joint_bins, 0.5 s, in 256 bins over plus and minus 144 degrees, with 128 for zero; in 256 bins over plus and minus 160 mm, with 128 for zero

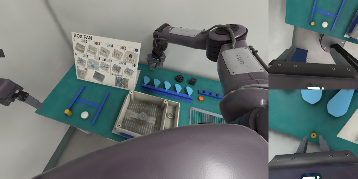R joints 85 36 -112 55 -60 7 119, 627 -337 43, 14 -1 -99, 11 99 0, 35. L joints 150 58 -136 122 -82 28 -62, 400 286 298, 0 0 -100, -42 -91 0, 110. Torso joints 757. Base. Camera 122 -22 654, 50 -17 -85, -32 -95 0

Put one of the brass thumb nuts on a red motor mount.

126 127 128 126 130 128 128 81 128 128 128 128 128 128 128 255 128 128 128 128
